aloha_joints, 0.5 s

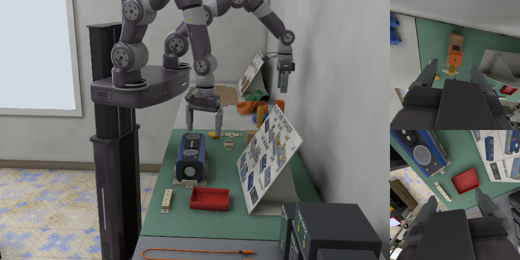R joints 1 16 28 120 1 16 -91, 346 -191 244, 0 0 -100, 100 0 0, 94. L joints 23 42 8 84 0 46 -3, 492 377 286, 0 0 -100, 34 -94 0, 80. Torso joints 853. Base. Camera 830 -1396 697, -37 87 -33, 92 40 1
[0.410, 0.732, 0.134, 1.465, -0.004, 0.807, -0.058, 0.85, 0.010, 0.283, 0.481, 2.102, 0.012, 0.280, -1.595, 1.00, 0.853, 0.000, 0.000, 0.000]

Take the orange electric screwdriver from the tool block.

[0.407, 0.791, 0.187, 1.472, -0.005, 0.689, -0.046, 0.85, 0.010, 0.284, 0.481, 2.101, 0.012, 0.280, -1.595, 1.00, 0.853, 0.000, 0.000, 0.000]
